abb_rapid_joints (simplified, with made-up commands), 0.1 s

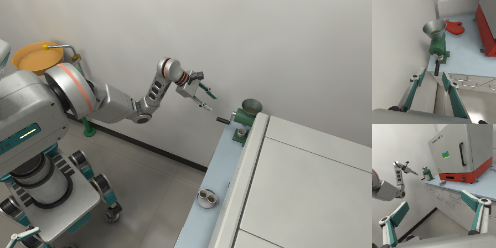R joints 20 31 -7 132 -109 76 -49, 466 -87 204, 21 96 -17, 96 -24 -15, 144. L joints 18 35 55 129 144 149 -83, 407 725 195, 53 48 -69, 34 -87 -35, 52. Torso joints 197. Camera 839 61 1024, -40 47 -79, 72 69 4
T_ROB_R: MoveAbsJ [20.5,30.8,-7.2,132.2,-108.7,75.6,-48.8], v10, fine, tool0;
T_ROB_R: g_MoveTo 143.9;
T_ROB_L: MoveAbsJ [18.1,34.8,54.9,129.1,143.7,148.6,-83.1], v10, fine, tool0;
T_ROB_L: g_MoveTo 52.0;
Set_torso [197.1];

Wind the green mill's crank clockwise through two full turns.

T_ROB_R: MoveAbsJ [20.5,30.8,-7.2,132.3,-108.8,75.6,-48.7], v10, fine, tool0;
T_ROB_L: MoveAbsJ [18.0,35.1,55.2,129.3,144.0,149.0,-83.2], v30, fine, tool0;
